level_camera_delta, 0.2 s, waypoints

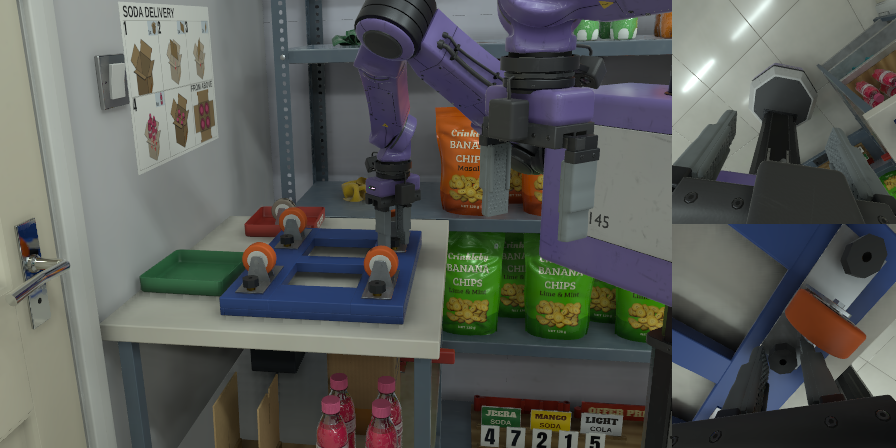R 97 392 1222, 0 100 0, 83 0 56, 34. L 186 182 634, 0 100 0, -48 0 88, 94. Base. Camera 447, -1 28 96, 100 3 0

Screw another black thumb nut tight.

R500500500500449500500 L500500500 B500500500
